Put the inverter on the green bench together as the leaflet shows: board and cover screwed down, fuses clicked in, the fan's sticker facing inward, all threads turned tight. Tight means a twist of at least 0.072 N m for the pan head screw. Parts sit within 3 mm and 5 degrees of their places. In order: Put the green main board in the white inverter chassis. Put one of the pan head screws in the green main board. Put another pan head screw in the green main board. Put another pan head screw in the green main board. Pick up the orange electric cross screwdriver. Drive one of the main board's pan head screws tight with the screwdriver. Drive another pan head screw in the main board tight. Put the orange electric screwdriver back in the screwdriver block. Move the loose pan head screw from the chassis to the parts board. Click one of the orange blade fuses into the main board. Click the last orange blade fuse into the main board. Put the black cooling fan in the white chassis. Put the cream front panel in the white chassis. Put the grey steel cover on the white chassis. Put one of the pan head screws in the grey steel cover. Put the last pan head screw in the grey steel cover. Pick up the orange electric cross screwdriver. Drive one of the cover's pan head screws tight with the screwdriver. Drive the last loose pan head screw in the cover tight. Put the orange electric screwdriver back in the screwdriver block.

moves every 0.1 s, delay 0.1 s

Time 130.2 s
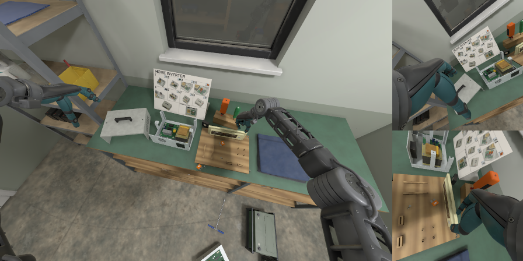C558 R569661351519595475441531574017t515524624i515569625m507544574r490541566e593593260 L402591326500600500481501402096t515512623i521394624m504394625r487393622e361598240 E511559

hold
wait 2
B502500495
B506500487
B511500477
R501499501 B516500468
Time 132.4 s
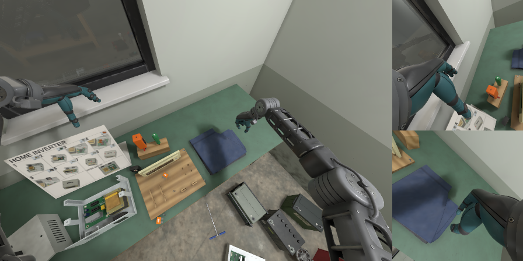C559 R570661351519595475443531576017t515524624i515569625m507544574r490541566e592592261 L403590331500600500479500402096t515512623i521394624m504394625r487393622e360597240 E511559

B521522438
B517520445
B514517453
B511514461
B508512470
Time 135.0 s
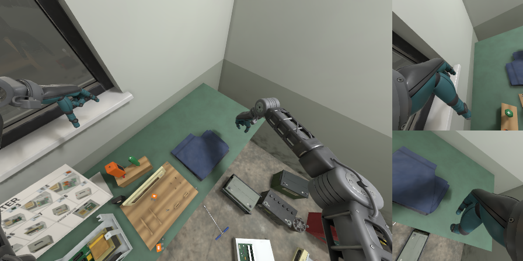C559 R569659348519595476441531575017t515524624i515569625m507544574r490541566e593590257 L402589324500600500480501402071t515512623i515395624m506457575r490460567e361596238 E511559

hold
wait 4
L503506499500504500500t500497501i500506501
L507513498500509500500t500488501i500517498
L512520497500514500500i500516497
L514525497500517500500t500489500i500515489
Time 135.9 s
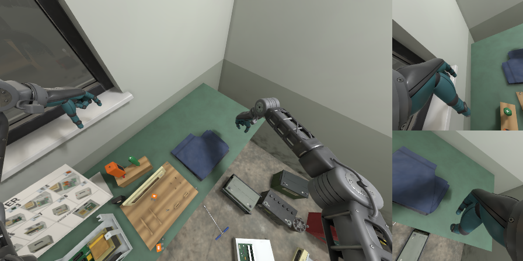C559 R569659348519595475441531575017t515524624i515569625m507544574r490541566e593590257 L404592324500600500472501404057t515505625i515408624m506457574r490460566e362598237 E511559

L515527497500518500500t500491496i501513485
L515527496500518500500t500489489i501511488
L515527496500519500500t500488483i501509494
L515528496500519500500t500490486i501508499
L515527497500518499500t501489492
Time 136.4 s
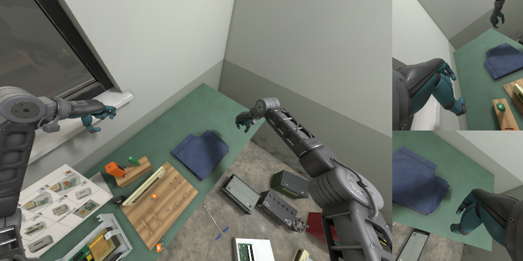C559 R569659348519595475441531575017t515524624i515569625m507544574r490541566e593590257 L412607322500600500441500419029t516486611i516427608m506457574r490460566e365606235 E511559

L514527497500518499500t501489498
L514527497500518500500t500495499i501506498m500500499r500500499
L515527496500518500500t500501500i500501500m500499500r501500500
L515527496500518500500t501501500m500500501
L515527496500519500500t500498499i500502499m500500501
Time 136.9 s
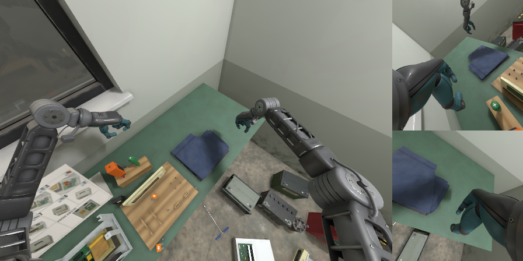C559 R569659348519595475441531575017t515524624i515569625m507544574r490541566e593590257 L420622320500600500418500443018t516478606i517433607m506456574r490460566e368611233 E511559

L515526497500519500500t501491497i502509496m500500497r500500497
L514527497500518500500t500498499i500501499m500500499r499500500
L514527496500518500500t500500501i499496502m500500501
L515527496500518500500m500500502
L515527497500518499500t500501501
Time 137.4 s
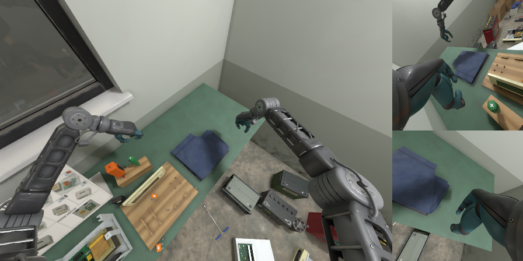C559 R569659348519595475441531575017t515524624i515569625m507544574r490541566e593590257 L427636318500600500403500474013t517474606i517434607m506457574r490460566e370613236 E511559

L515527497500518500500i500499500
L515527496500519500500
L515526496500519500500
L515527497500518500500
L514527497500518500500
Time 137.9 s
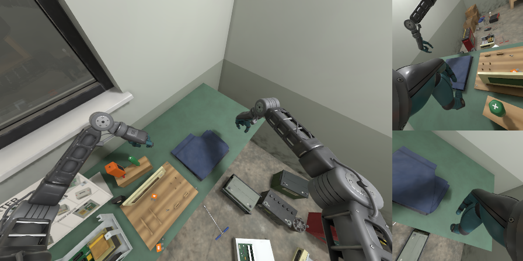C559 R569659348519595475441531575017t515524624i515569625m507544574r490541566e593590257 L436651316500600500400500508015t517474606i517432608m506456574r490460566e376617241 E511559

L514527497500518500500
L515526497500518500500
L515527497500518500500
L515527496500518500500
L515527496500518500500
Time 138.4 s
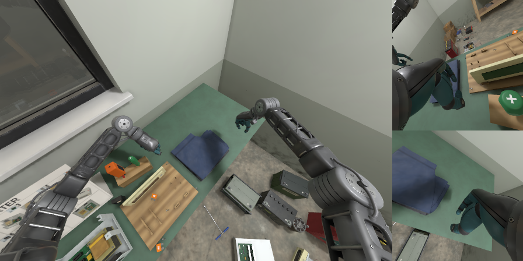C559 R569659348519595476441531575017t515524624i515569625m507544574r490541566e593590257 L443665315500600500409501541015t517474606i517432608m506456574r490460566e384622248 E511559

L514527497500519500500
L515526497500519500500
L515525497501518500500
L512522497501515500500
L508517498500511501500
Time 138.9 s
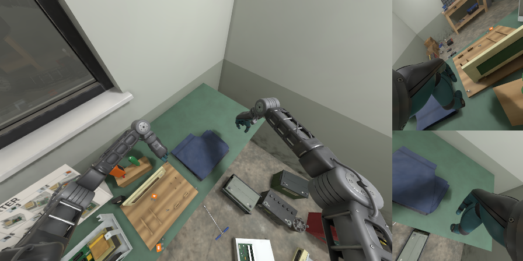C559 R569659348519595475441531575017t515524624i515569625m507544574r490541566e593590257 L451680313501600500427500569015t517474606i517432608m506456574r490460566e394625255 E511559

L504508499
L502502499500502500500
L500500500
hold
hold
hold
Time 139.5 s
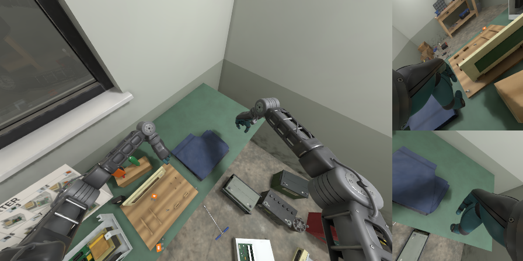C559 R569659348519595476441531575017t515524624i515569625m507544574r490541566e593590257 L453683312500600500433500574015t517474606i517432608m506456574r490460566e397626257 E511559

hold
L501514499
L502528498
L503535497
L503532498
L502519499
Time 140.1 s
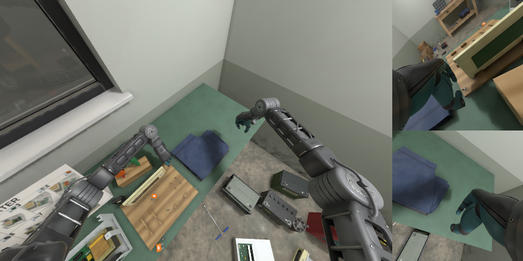C559 R569659348519595475441531575017t515524624i515569625m507544574r490541566e593590257 L454692312500600499433500574015t517474606i517432608m506456574r490460566e400628256 E511559

L500507499
L499501500
hold
hold
L501500500t501495500i501505500
L502502500500502500500t501495499i501505498m500500499r500500499
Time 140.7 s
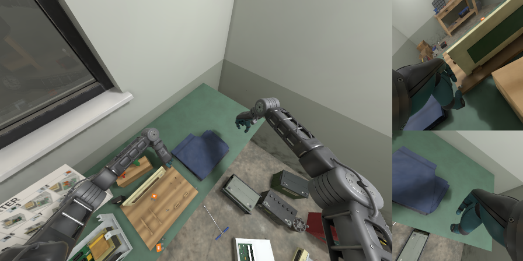C559 R569659348519595476441531575017t515524624i515569625m507544574r490541566e593590257 L454697311500600500433500574015t517474606i517432608m506456574r490460566e402629256 E511559

L503503499500505500500t500496500i500504500m500500499r501500500
L503504499500506500500t500496498i500505498r500500499
L503504499500506500500t501489495i502511495m500500497r500500497
L503505498500506500500t500501500i500502500m500500501r500500501
L503505498500506500500t500503502i499496502
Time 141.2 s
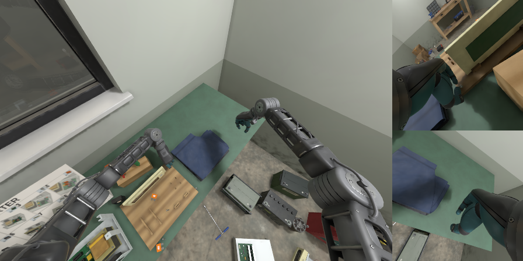C559 R569659348519595475441531575017t515524624i515569625m507544574r490541566e593590257 L455699311500600500440500580000t518463603i519443604m506457572r490460564e404629258 E511559

L503505499500504500500r500500502
L502505500500502500500
L500505500
L500505500
L500504500
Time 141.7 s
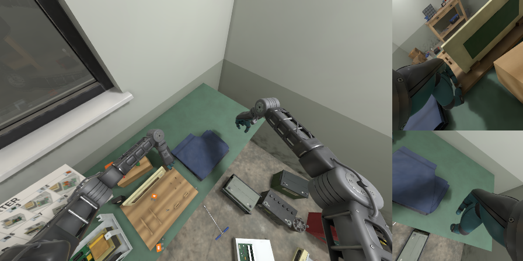C559 R569659348519595476441531575017t515524624i515569625m507544574r490541566e593590257 L456702310500600500444500583007t518469606i518437607m506457574r490460566e406629259 E511559

L500504500
L500504500
L500500500i500500501
Lt500501501
hold
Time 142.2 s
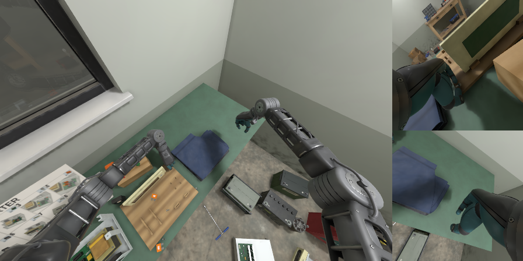C559 R569659348519595476441531575017t515524624i515569625m507544574r490541566e593590257 L456703311500600500444500583007t518469606i518437607m506457574r490460566e407629259 E511559

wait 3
Lt500495500i500504501
hold
Li501505500
Lt500498500i501505500
Li501505500
Lt500499500i500505500
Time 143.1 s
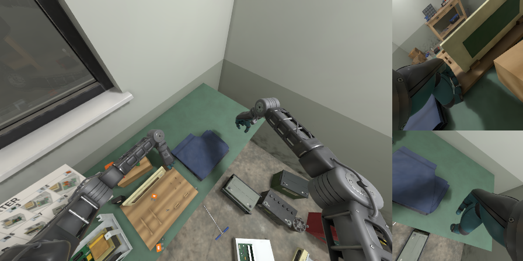C559 R569659348519595476441531575017t515524624i515569625m507544574r490541566e593590257 L456703310500600500444500583000t518464607i519442608m506457574r490460566e407629259 E511559

Lt500504500i500505500
Lt500500499i500501499
Lt500497498i500502498m500500497r500500497
hold
Lm500500497r500500497
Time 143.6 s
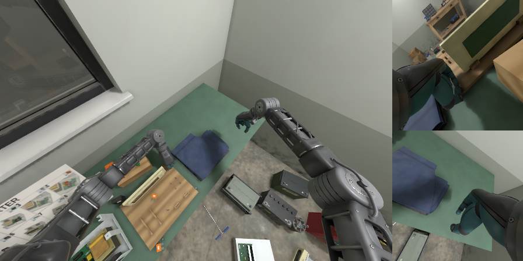C559 R569659348519595476441531575017t515524624i515569625m507544574r490541566e593590257 L456703310500600500444500583000t518464606i519447607m506457574r490460565e407629259 E511559

L500501500t500498499i500502499m500500497r500500497
Lm500500497
Lt500498500i500502500m500500497r500500497
Lm500500497
Lm500500497r500499498
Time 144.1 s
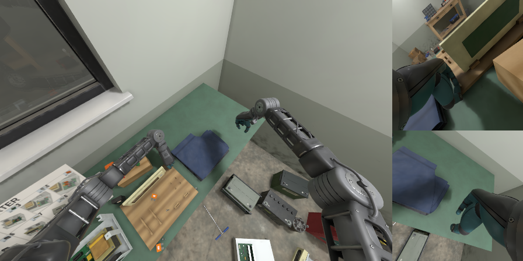C559 R569659348519595476441531575017t515524624i515569625m507544574r490541566e593590257 L456703310500600500444500583000t518463605i519448606m506456568r490460561e407629259 E511559

L500502500t500497499i500503499
Lm500499498r500499499
hold
L500501500r500499499
L500498500
L500494500
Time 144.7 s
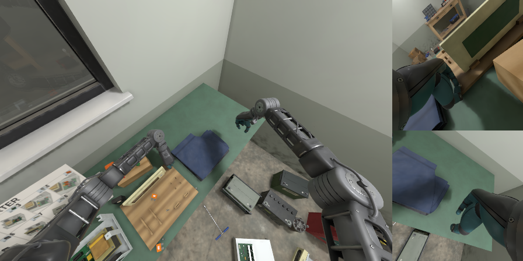C559 R569659348519595475441531575017t515524624i515569625m507544574r490541566e593590257 L456703310500600500444500583000t517463606i519448607m507455565r490458558e407629259 E511559

L500490500
L500488500
L500487500
L500488500500501500500
L500492500
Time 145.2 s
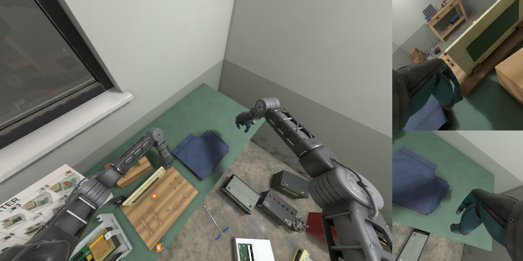C559 R569659348519595475441531575017t515524624i515569625m507544574r490541566e593590257 L456698310500600500444500583000t517462606i519448607m507455565r490458558e405629258 E511559

hold
hold
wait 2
Rt500499501i500502501
Rt499491502i499511502
Rt499479502i499522502
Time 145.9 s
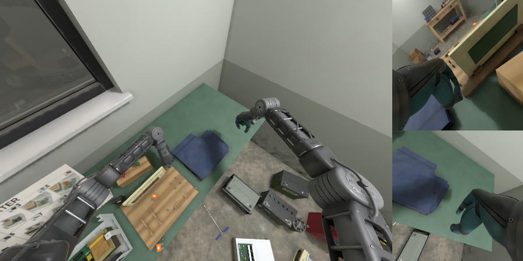C559 R569659348519595475441531575019t515524625i515571626m507544574r490541566e593590257 L456696310500600500445500583000t517462606i519448607m507455565r490458558e404628259 E511559

Rt500470499i500527499
Rt500473496i501524496
hold
Rt500492498
hold
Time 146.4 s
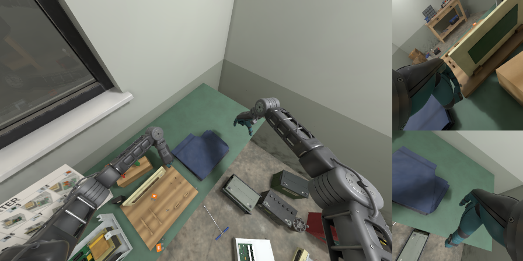C559 R569659348519595476441531575070t515490623i515604624m507544574r490541566e593590257 L456696310500600500445500583000t517462606i519448607m507455565r490458558e404628259 E511559

hold
hold
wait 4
Lt501497499i501504498
hold
hold
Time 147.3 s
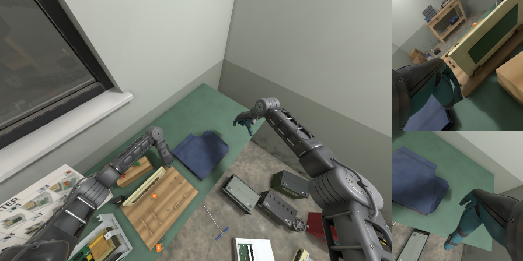C559 R569659348519595475441531575072t515487623i515605623m507544574r490541566e593590257 L456696310500600500445500583000t518462606i519448607m507455565r490458558e404628259 E511559

hold
hold
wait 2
Rt500504501i500494502 L500496499500495500500
Rt500512502i500481497 L500492497500491500500
Rt500513501 L500488496500486500500
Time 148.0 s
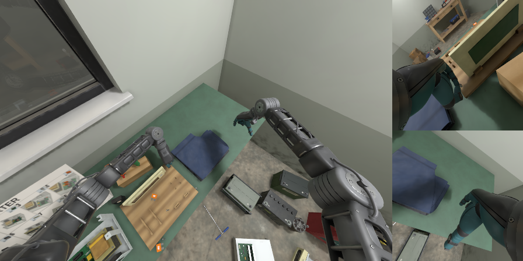C559 R569659348519595476441531575071t515488623i515604624m507544574r490541566e593590257 L456695310500600500442500582000t518462606i520448607m507455565r490458558e403628258 E511559

Rt500512498i500487490 L500485495500483500500
Rt500510493i501489485 L500483495500481500500
Rt500511486i501489488 L500483495500481500500
Rt501511485i501490494 L501484495500481500500
Rt501512489i501491499 L501484495500481500500
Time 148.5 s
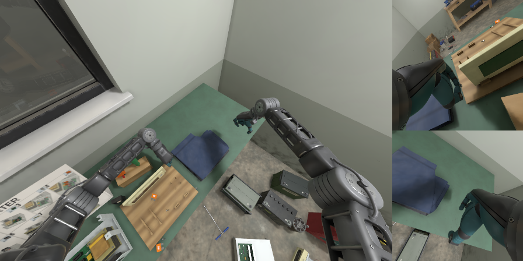C559 R569659348519595475441531575036t515509618i516577609m507544574r490541566e593590257 L456687308500600500420500561000t518462606i520448607m507455565r490458558e395629250 E511559

Rt502512495i501495500 L500483495500482500500
Rt501510498i501494500 L500483496500482500500
Ri500499499 L500484496500481499500
Rt500502498i501494497m500500499r500500499 L500484495500481499500
Rt500498500i500498500m500500501r500499500 L501484495500481500500
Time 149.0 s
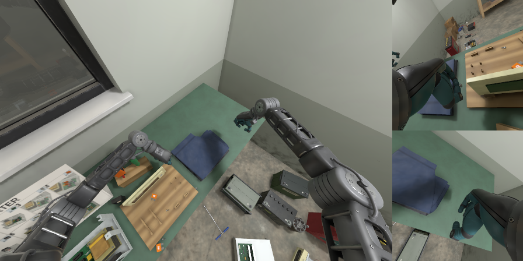C559 R569659348519595476441531575015t517525607i517567608m507544574r490541566e593590257 L457679306500600500405500530000t518462606i520448607m507455565r490458558e388629241 E511559

Rt500501500 L501483495500481500500
Rt501503501 L501483495500482500500
Rt500504500 L500484495500482500500
Rt500507498i501492497m500500498r500501499 L500484496500481500500
Rt500502500i500499500m499500500r500500501 L500483495500481500500
